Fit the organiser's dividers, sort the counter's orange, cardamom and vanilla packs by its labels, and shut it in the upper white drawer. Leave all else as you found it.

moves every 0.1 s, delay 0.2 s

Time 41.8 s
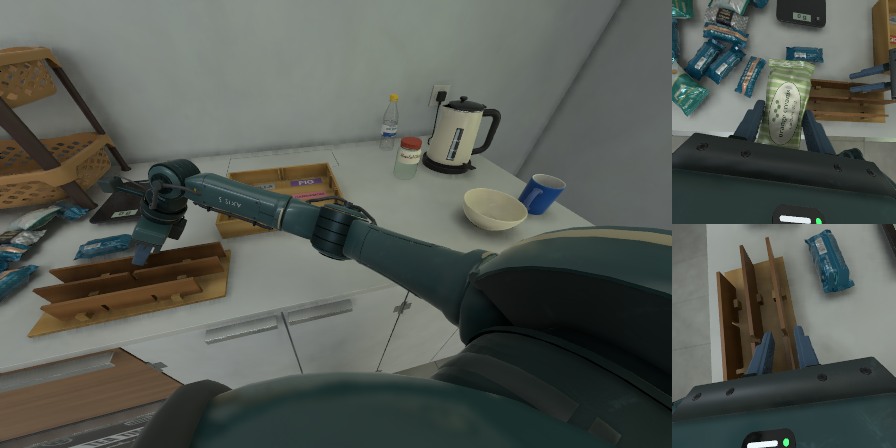C542 R392595329438577485476499597029e497568319 L347561290495581558600500508052e367543190 E470542

hold
R500502500
hold
R500500500500500500471
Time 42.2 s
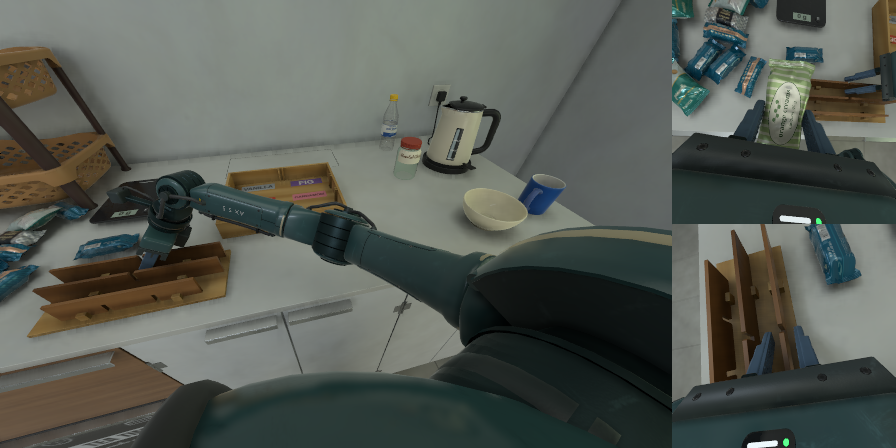C542 R392600329438577485476499597029e498570318 L347561290495581558600500508052e367543190 E470542

hold
hold
hold
hold
hold
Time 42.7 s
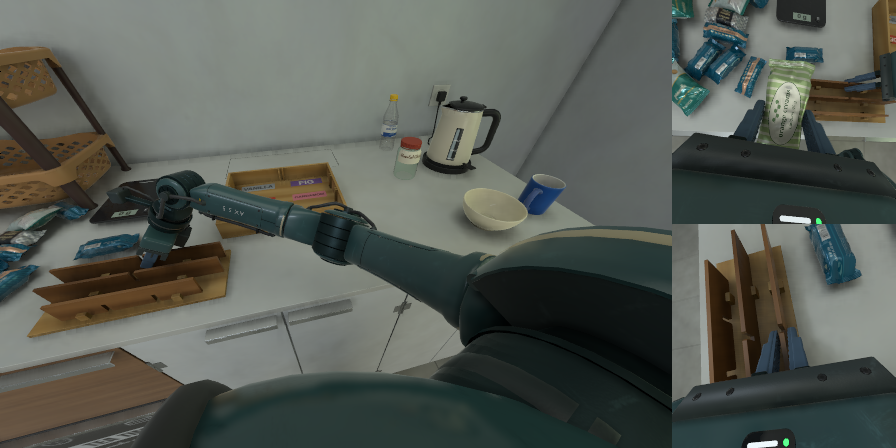C542 R392600329438577485476499597008e498570318 L347561290495581558600500508052e367543190 E470542

hold
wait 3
R500490500
R500480500
R501470500
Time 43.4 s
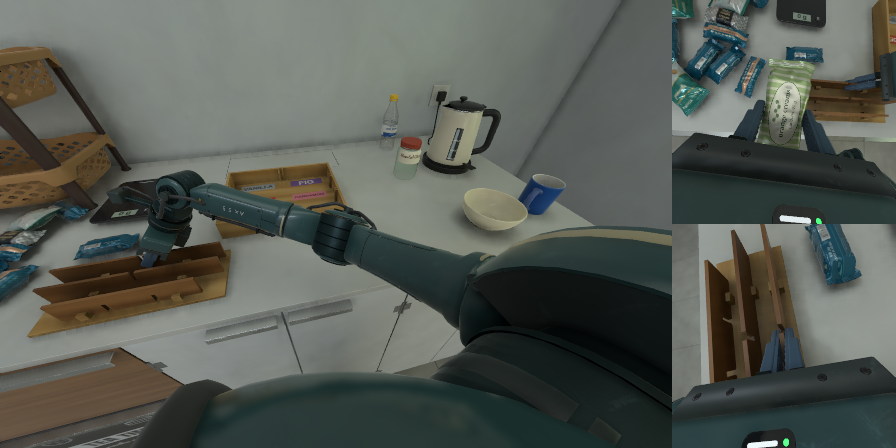C542 R392600329438577485476499597005e498570318 L347561290495581558600500508052e367543190 E470542

R502465501
R509465508
R518471516
R530478526
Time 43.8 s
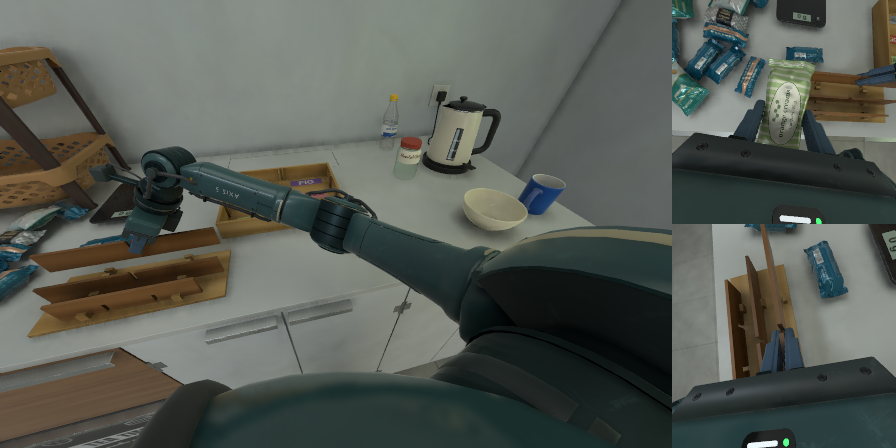C542 R393587330438577486476499597005e497565320 L347561290495581558600500508052e367543190 E470542

R538483533e526500517
R542487536499501499500
R542488536
R542489537500500499500
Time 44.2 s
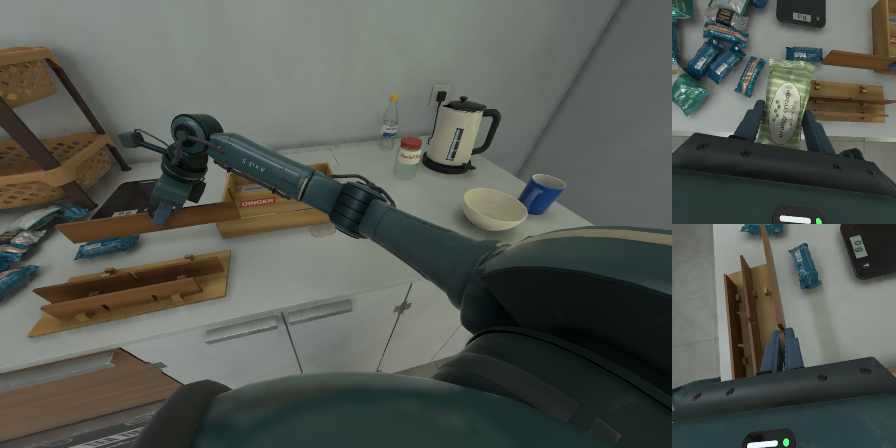C542 R408577343438577485477500597005e509562328 L347561290495581559600500508052e367543190 E470542

R542492537
R542497537500500499500
R542500537
R543505537500501499500
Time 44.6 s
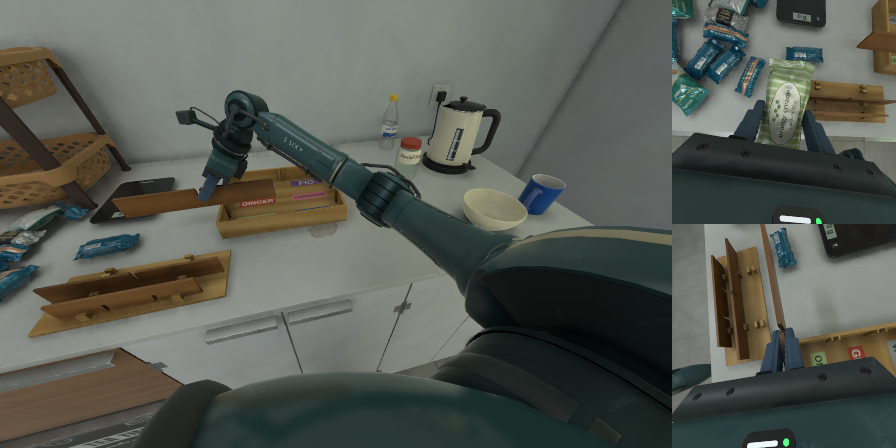C542 R424574357438577486477500597005e518561333 L347561290495581559600500508052e367543190 E470542

R543508536
R543511536
R542511537501500499500e518501502
R540512535
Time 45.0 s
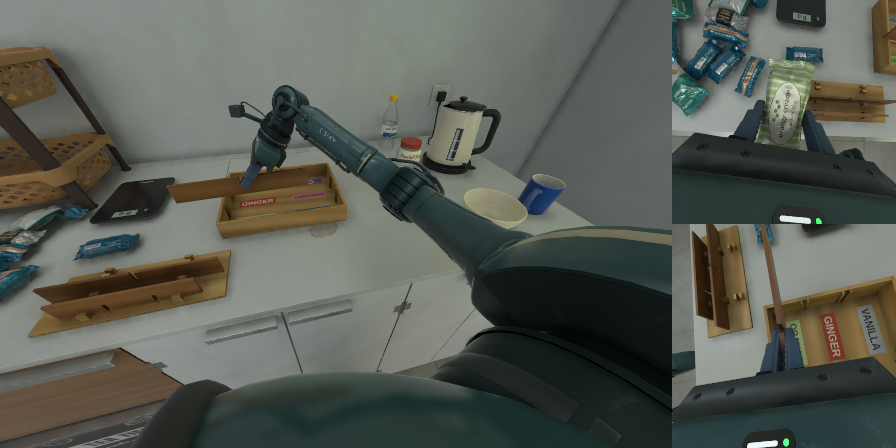C542 R442576372439578486478500597005e529561336 L347561290495581558600500508052e367543190 E470542

R535513530500501499500
R522514519
R509514508
R501510501
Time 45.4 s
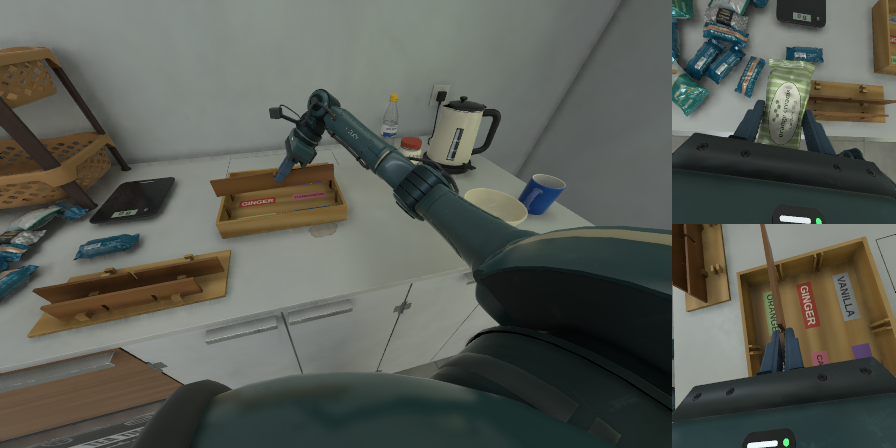C542 R459582386440579486478500598005e537560337 L347561290495581558600500508052e367543190 E470542

hold
hold
hold
hold
hold
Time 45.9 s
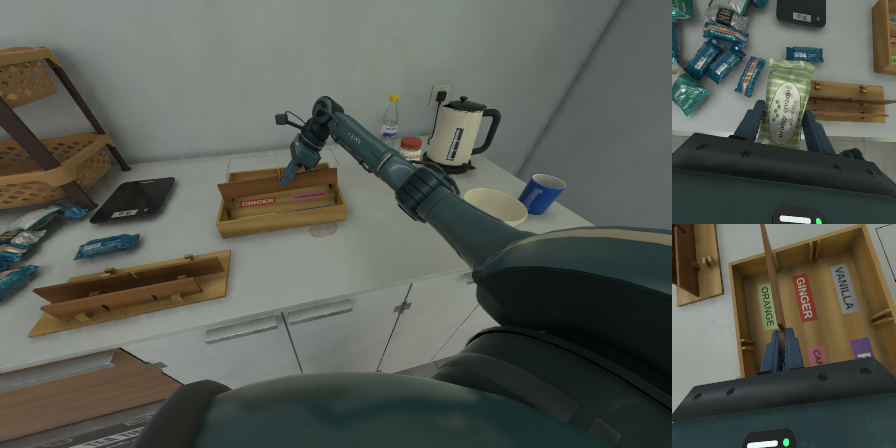C542 R459585386440579487478500598005e537561337 L347561290495581558600500508052e367543190 E470542

R500502499
R501505498501499500500
R501508499
R500508500
R497506499
R496504499
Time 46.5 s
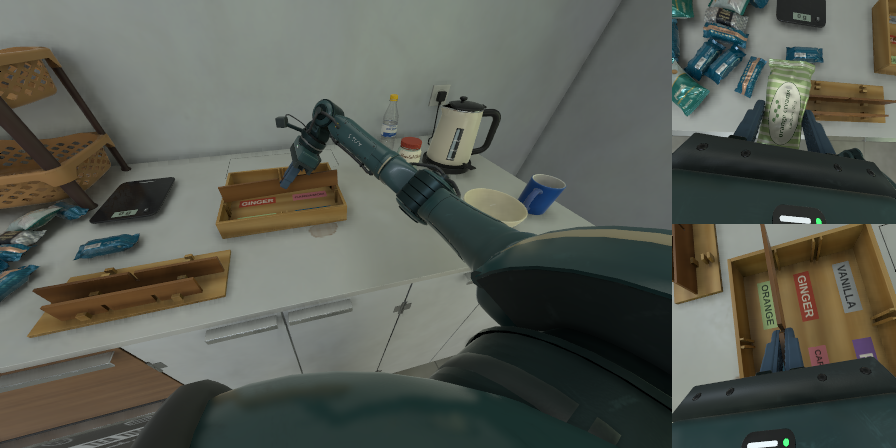C542 R460587386440579487478499597005e538563336 L347561290495581558600500508052e367543190 E470542

R497505499500500500500
R499507499500500501500
R501511499499500502500
R501513500499499503500
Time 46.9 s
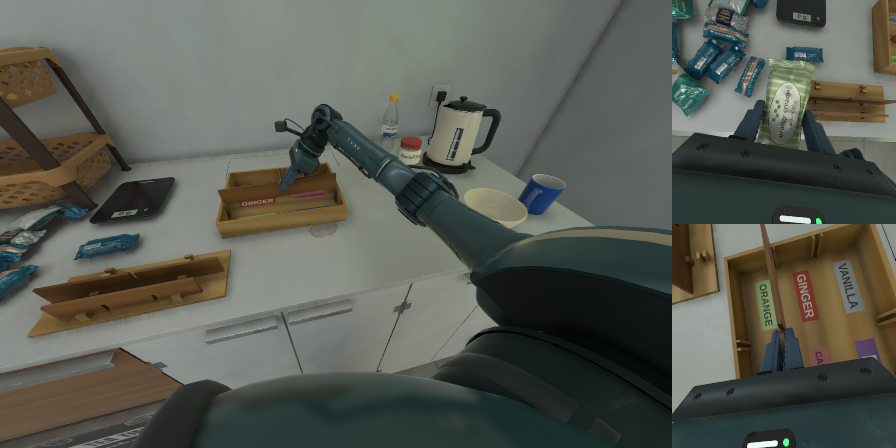C542 R458589386440579487478499598005e537564336 L347561290495581558600500508052e367543190 E470542

R501509500
hold
hold
hold
